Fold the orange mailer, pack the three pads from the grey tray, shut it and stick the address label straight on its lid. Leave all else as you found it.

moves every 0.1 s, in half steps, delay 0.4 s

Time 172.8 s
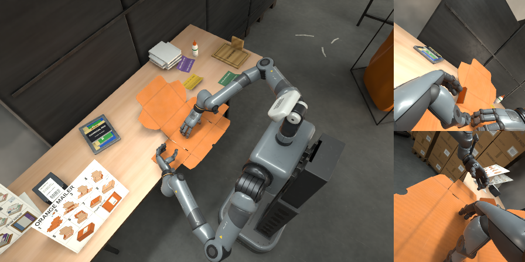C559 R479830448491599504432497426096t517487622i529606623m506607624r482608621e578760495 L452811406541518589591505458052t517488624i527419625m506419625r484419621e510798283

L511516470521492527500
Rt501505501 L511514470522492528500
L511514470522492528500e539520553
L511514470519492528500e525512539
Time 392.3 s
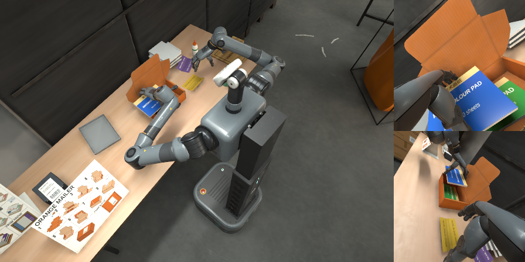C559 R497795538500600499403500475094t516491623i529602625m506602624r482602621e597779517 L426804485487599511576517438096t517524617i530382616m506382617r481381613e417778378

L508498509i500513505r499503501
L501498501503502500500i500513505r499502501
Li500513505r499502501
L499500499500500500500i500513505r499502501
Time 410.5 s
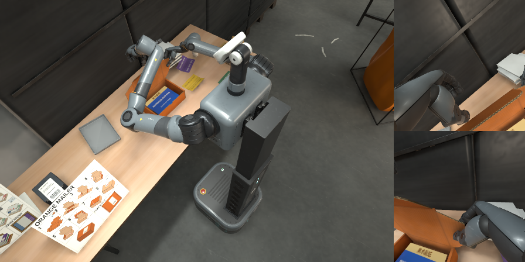C559 R441791542456570444423504564000t517539623i524553625m506553624r487552620e562771514 L412753509493600506575509434042t517483624i526424625m506424625r485423621e420740406

hold
L500502500
L500502500
L500502500
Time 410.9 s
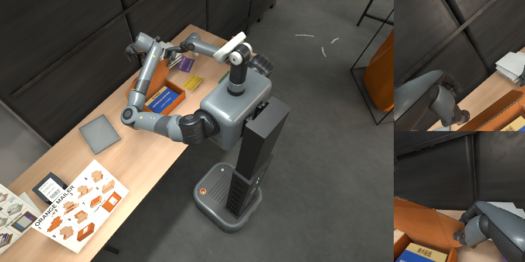C559 R441791542457570444423504564000t517539623i524553625m506553624r487552620e562771514 L411752510497600502575504434042t517483624i526424625m506424625r485423621e420739408

hold
hold
hold
L507516493500498500500
L514532485500496500500
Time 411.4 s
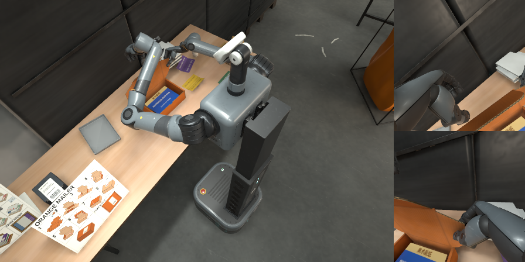C559 R441791542457570444423504564000t517539623i524553625m506553624r487552620e562771514 L411752510497600503575504434042t517483624i526424625m506424625r485423621e420739408

L514540485e498518480
L510538491
L506538495
L504536496
L506536495t500501500
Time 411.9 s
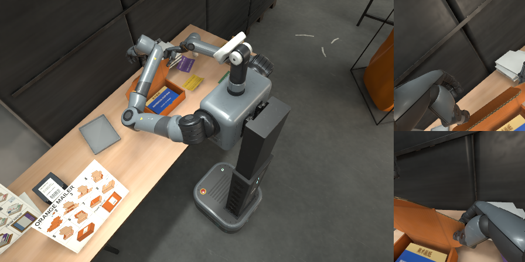C559 R441791542457570444423504564000t517539623i524553625m506553624r487552620e562771514 L413756508497600502576504435042t517483624i526424625m506424625r485423621e420741406

L507536493t500501500i500501500m500501500r500501500
L507538493
L507540493t500498500i500502500m500502500r500502500
L503540495t500496499i500502499m500502499
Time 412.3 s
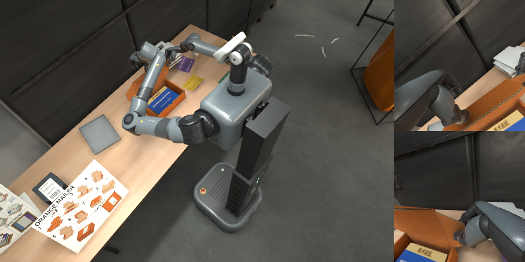C559 R441791542457570444423504564000t517539623i524552625m506553624r487552620e562771514 L414764507497600503576504436041t517482624i526424625m506424625r485423621e420745403

L500542497t501490499i500505499m500503499r500505500
L497542500t501482496i499510498m500505498
L496542501t501481496i499510498m500505499r500505500
L493538504501500501500t502478493i499513497m500508498r500505500
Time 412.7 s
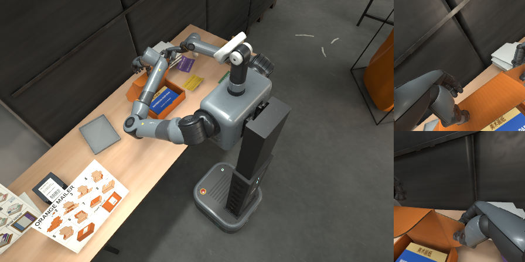C559 R441791542457570444423504564000t517539623i524552625m506553624r487553620e562771514 L416771506497600503576504436041t517482624i526425625m506425625r485424621e421748401

L491532505t501487497i499509499m500504500e500504497
L496520504t501492499i499509499m500504500r500505500
L499510501t501497500i500506499m500502500r500502500
Lt500501500i500500499m500500499r500499500
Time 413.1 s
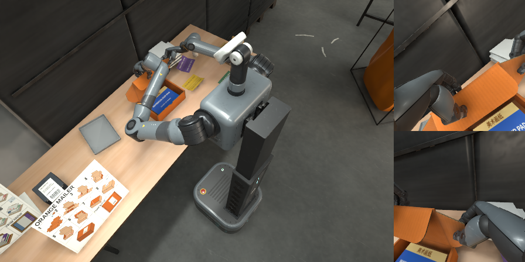C559 R441791542456570444423504564000t517539623i524553625m506553624r487552620e562771514 L416778505497600503576504436023t517470622i526431623m506430623r485429621e422752400

Lt500503500i500497500m500498500r500497500
Lt500503500i500496500m500496500r500496500
Lt500503500i500497500m500496500r500496500
Lt500503500i500497500m500496500r500496500
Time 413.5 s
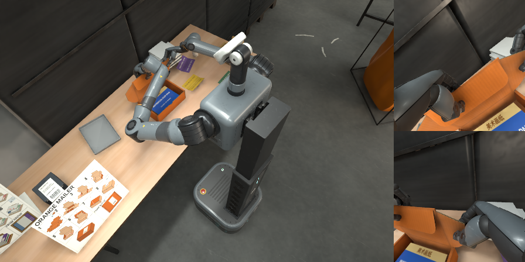C559 R441791542457570444423504564000t517539623i524553625m506553624r487552620e562771514 L415782506496600504576505436008t517461620i525437623m506435623r486435621e422752399

Lt500509502i501494501m500494501r499492500
Lt500520503i501488501m500489501r499489500
Rt504528486i498482491r500496498 Lt500524503i501489502m500490502r499490500
Lt500523501i501492501m500493501
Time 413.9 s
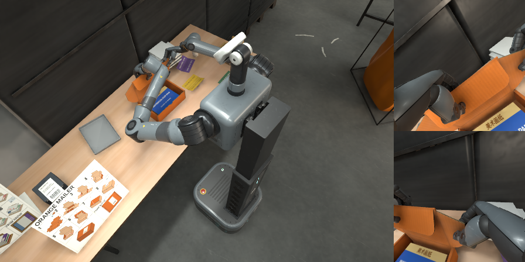C559 R441791542456570444423504564000t517539623i524553625m506553624r487552620e562771514 L415782506496600503576505436016t517465620i525433623m506432623r485431621e422752399

Lt500516500m500497501r500498500
Lt500509500i500498500
L500496500m500499500
L501480499t501500500i500499500m500499500
